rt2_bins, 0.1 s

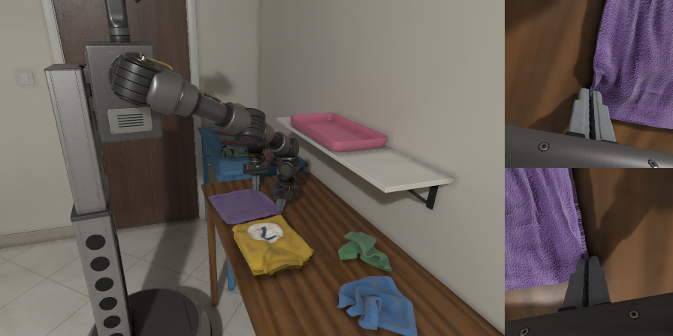R 586 -88 17, -8 17 -98, 100 7 -6, 3. L 569 134 17, -5 -18 -98, -100 -7 6, 3. Base. Camera 27 -1169 699, 35 86 -38, 93 -37 1

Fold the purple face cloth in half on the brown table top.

0 127 128 133 130 125 128 247 127 128 132 127 126 128 247 128 128 128
